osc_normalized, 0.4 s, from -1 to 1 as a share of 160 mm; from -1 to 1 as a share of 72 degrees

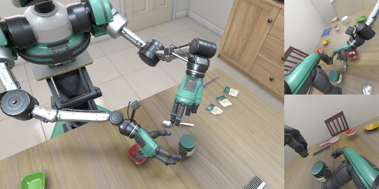R 672 211 82, 28 85 -44, 95 -32 -1, 87, tips 14 -4 124, 23 98 125, 7 98 125, -10 40 65, -21 39 59. L 623 264 189, -1 0 -100, -59 81 1, 83, tips 15 2 124, 24 -95 125, 7 -96 125, -10 -40 66, -21 -39 59. Camera 948 -73 737, -60 35 -72, 50 86 0

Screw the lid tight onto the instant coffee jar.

[-0.085, -0.262, 0.272, 0.000, 0.000, 0.000, -0.82, 0.000, 0.000, 0.000, 0.000, 0.000, 0.000, 0.000, 0.000, 0.000, 0.000, 0.000, 0.000, 0.000, 0.000, 0.000, 0.000, 0.000, 0.000, 0.000, 0.000, 0.000, -0.72, 0.000, 0.000, 0.000, 0.000, 0.000, 0.000, 0.000, 0.000, 0.000, 0.000, 0.000, 0.000, 0.000, 0.000, 0.000]
